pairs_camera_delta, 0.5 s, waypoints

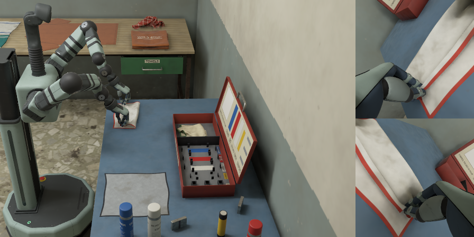R -280 21 2106, -6 85 52, 98 -5 20, 0, tips 14 34 105, 18 41 105, 2 41 105, -11 38 102. L -294 -87 2283, -5 86 51, -100 -8 4, 0, tips 14 -34 105, 17 -45 106, 4 -41 105, -10 -38 102. Base. Camera 1132, 3 -86 -52

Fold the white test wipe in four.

R: position x=+0 y=+0 z=+0 grip=+36 thumb thumb_x=-1 thumb_y=-22 thumb_z=-1 index index_x=-1 index_y=+25 index_z=-1 middle middle_x=+2 middle_y=+21 middle_z=+0 ring ring_x=+0 ring_y=+25 ring_z=+0 | L: position x=+0 y=+0 z=+0 rotation rx=+0.0 ry=+0.1 rz=-0.1 grip=+36 thumb thumb_x=-2 thumb_y=+21 thumb_z=-1 index index_x=+1 index_y=-21 index_z=-1 middle middle_x=-1 middle_y=-21 middle_z=+1 ring ring_x=+0 ring_y=-22 ring_z=+0 | base forward=+0 left=+0 turn_left=+0.0
